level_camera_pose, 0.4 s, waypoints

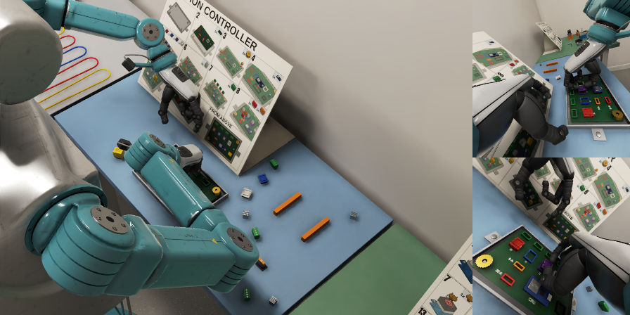R -104 1087 811, -3 100 2, 74 0 67, 4, tips 19 32 107, 19 58 108, 7 46 63. L -120 1036 934, -9 91 -40, -92 8 39, 45, tips 15 -6 121, 15 -88 122, 6 -43 74. Base. Camera 1917, 1 78 63, 100 -1 0
R474772453497600502574500567004t500500500i500500500m500500500 L470759483491591460408508539045t500500500i500500500m500500500 B500500500

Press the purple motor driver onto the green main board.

R474773453497600502574500567000t500506497i501492496
